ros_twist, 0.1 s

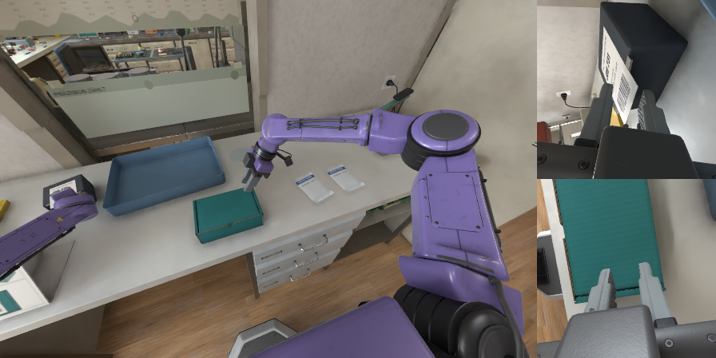R 538 -88 140, -1 47 -88, 100 2 0, 28. L 715 516 83, 69 60 -40, -39 -15 -91, 30. Base. Camera 126 -25 597, 65 -22 -73, -32 -95 0

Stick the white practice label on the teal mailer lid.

right_twist: {linear: {x: 0.000, y: 0.000, z: 0.000}, angular: {x: 0.00, y: 0.00, z: 0.00}}
right_gripper: {position: 0.028}
left_twist: {linear: {x: 0.001, y: 0.002, z: 0.012}, angular: {x: 0.00, y: 0.00, z: 0.00}}
left_gripper: {position: 0.000}
cmd_vel: {linear: {x: 0.000, y: 0.000}, angular: {z: 0.00}}
